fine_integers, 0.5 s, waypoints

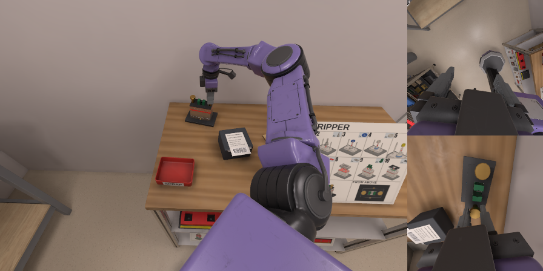R 511 -602 132, 0 0 -100, 69 -73 0, 25. L 403 427 509, 0 0 -100, 0 -100 0, 94. Base. Head -50 49. Camera 99 -60 670, 42 -50 -76, -77 -64 0
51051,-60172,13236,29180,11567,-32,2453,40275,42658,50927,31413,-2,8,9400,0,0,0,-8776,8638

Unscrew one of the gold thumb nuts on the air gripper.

51065,-60191,13180,31179,-3704,-44,4153,40306,42679,50906,31413,1,11,9400,0,0,0,-8753,8638
